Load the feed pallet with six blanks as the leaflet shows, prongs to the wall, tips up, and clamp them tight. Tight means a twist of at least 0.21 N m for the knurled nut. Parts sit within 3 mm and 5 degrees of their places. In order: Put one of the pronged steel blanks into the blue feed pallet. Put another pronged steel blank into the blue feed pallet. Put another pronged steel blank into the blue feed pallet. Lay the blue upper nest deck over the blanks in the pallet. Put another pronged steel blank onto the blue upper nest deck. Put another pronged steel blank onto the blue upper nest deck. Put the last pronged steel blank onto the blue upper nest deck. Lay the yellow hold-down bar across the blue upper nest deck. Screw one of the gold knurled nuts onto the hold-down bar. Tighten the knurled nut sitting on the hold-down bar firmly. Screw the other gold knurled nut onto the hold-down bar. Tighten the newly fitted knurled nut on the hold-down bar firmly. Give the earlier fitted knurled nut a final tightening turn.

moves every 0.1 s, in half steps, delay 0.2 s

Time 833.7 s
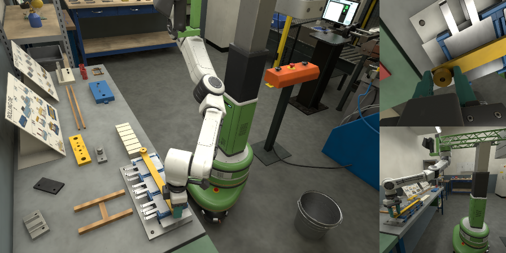C538 R499693377500600500468500595038e524617454

R498500502500386500500
R500498500500386500500
R502500500500388500500e502500500
R500500500500388500500
R500498500500386500500
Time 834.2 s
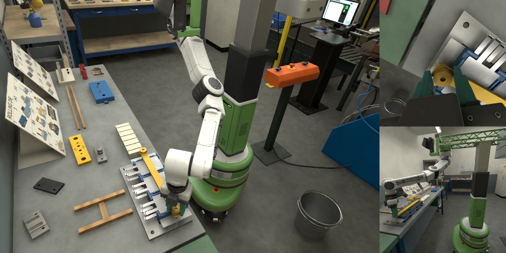C538 R499694377500600500402500521038e523618455

R500498502500386500500
R500500500500388500500
R500500500500388502500e500500500
R500500502500386502500
R502498500500394500463
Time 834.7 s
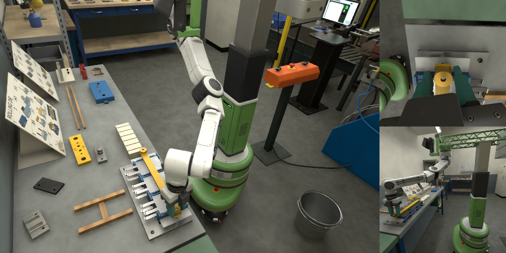C538 R499694377500600500432500427038e523619455

R500500500500432500500
hold
hold
hold
hold
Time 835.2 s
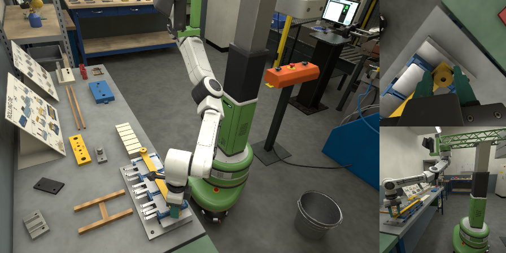C538 R499694377500600499486499401035e523620455

hold
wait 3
R500498502502546500500
R500498502500592500500
R500498502500612500500
R500498502500614500500e505490497
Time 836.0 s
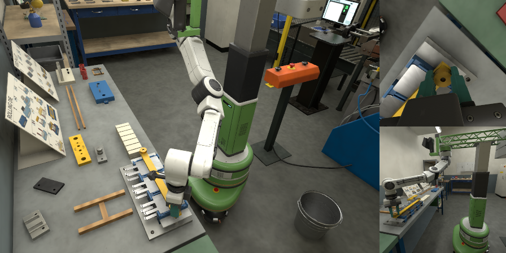C538 R499694377500600499474499403029e523620455

R500498502500614500500
R500498502500610498500
R500498502500588498500
R500498502500564500500
R500498502500554500500
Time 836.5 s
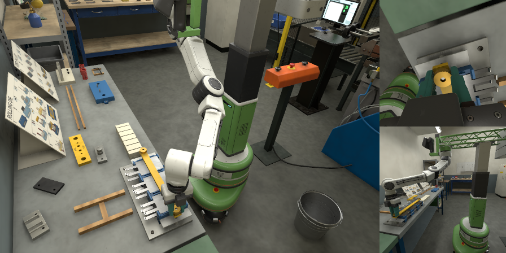C538 R499694377500600500404499472029e523618455

R500498502500552500500
R500498502500550500500
R500498502500550500500
R500498502500550500500
R500498502500550500500e502492498
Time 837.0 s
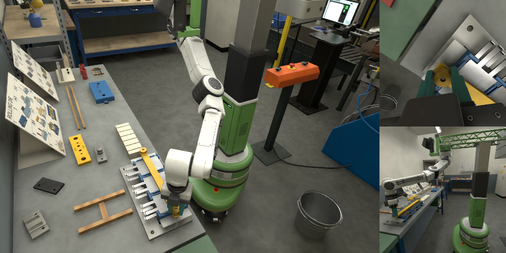C538 R499694377500600500403500524029e523618455

R500498502500550500500
R500498502500552500500
R500498502500552500500
R500498502498550500500
R500498502498550500500
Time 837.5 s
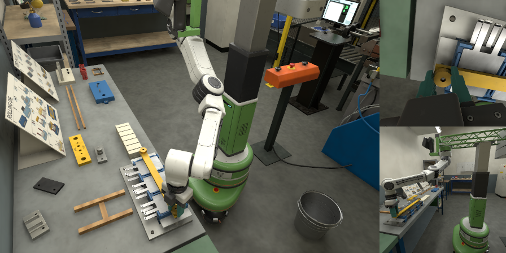C538 R499694377499600500424500565029e523617454

R500498502500550500500
R500498502500552500500
R500498502500550500500
R500498502500538500500
R500498500500494500500
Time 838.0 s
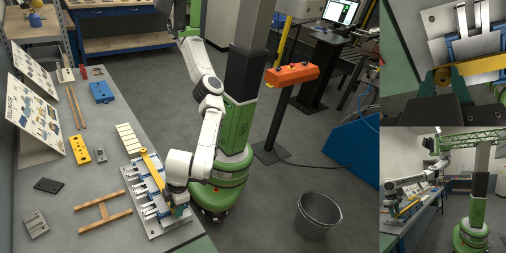C538 R499694377499600500461500592029e523617454

hold
hold
hold
hold
R500498502500514500500
R500498502500528500500
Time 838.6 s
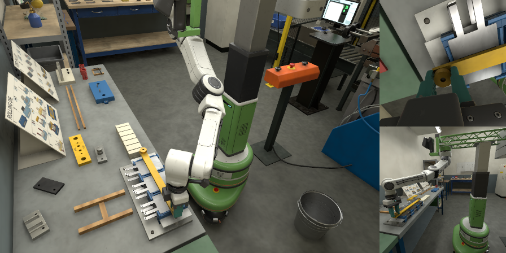C538 R499694377499600500467500594029e523617454

R500498500500538500500
R500498500500536500500
R500498500500524500500
hold
hold
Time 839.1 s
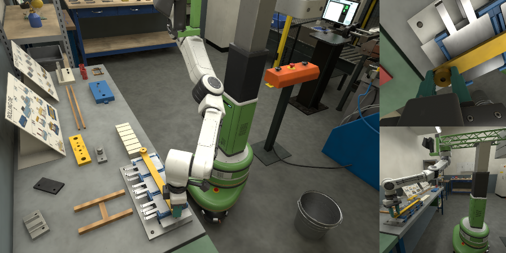C538 R499694377499600500487500599029e523617454

hold
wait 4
R500498502500504500514
hold
R500498502500502500500
hold
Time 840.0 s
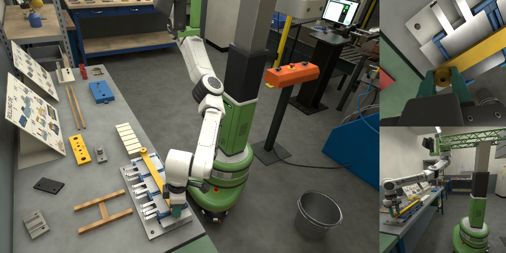C538 R499694377499600500491500600029e523617454

hold
R502498500
hold
hold
R500500500
hold
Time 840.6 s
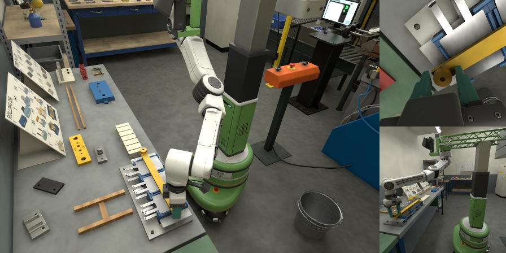C538 R499693377499600500492500600043e523617454

hold
R497470503500460500500
R493446513500420500500
R481448539500408500500
R465470566500412500500
R453486584500414500500
R449494593500412500500e536544543
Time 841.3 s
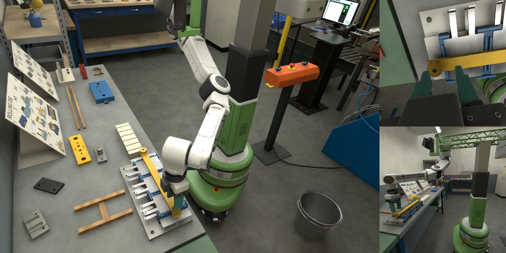C538 R497685382499600499443500582043e529617457

R446498597502408500500e525546542
R445500601502406500500e513552542
R443502602502404502500
R442500604502402502500
R442500606504400501500
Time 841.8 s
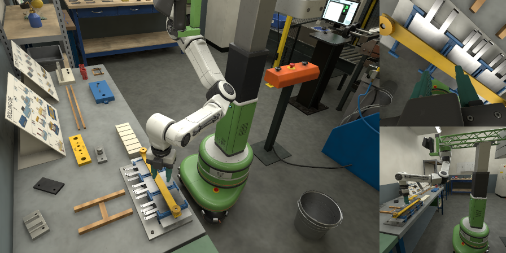C538 R483683407500600498401501514043e538629468

R441500608504400501500e469570548
R442502606502402500500e462570551
R446500599502408500500e458564550
R449502591502418500500e470542534
R459508573502448500500e492516517
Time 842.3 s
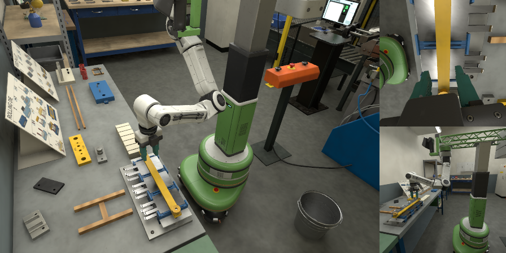C538 R468683434500600499428499431043e532648482

R471518555e505502505
R483514529500496500500e506498499
hold
hold
hold
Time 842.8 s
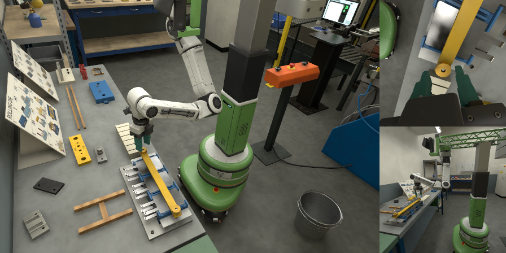C538 R460686449500600499453499412043e529653487

hold
hold
R500502500
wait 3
R500514500e507492495
R500528500e516484491
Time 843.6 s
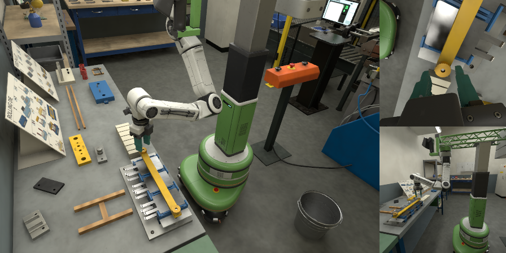C538 R460686449500600499453499412043e529653486

R500532500e519482490
R500528500e517482489
R500518500e510488492
hold
hold
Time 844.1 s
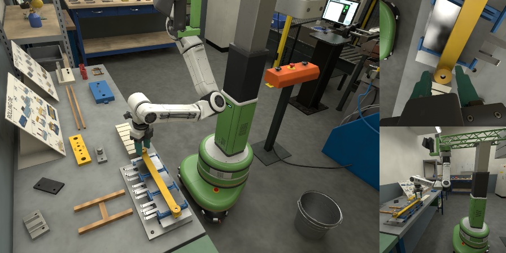C538 R460692449500600499453499412043e533650485

hold
R500500500500500500460
R500500500500500500460
R500500500500500500460
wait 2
R500498500500500500464
hold
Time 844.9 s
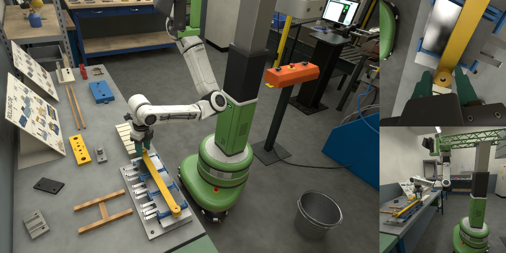C538 R460693448500600499453499412036e533649484

hold
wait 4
R500498500500534500500e519460467
R500498500500568500500
R500498500500584500500e522446458
R500498500500586500500
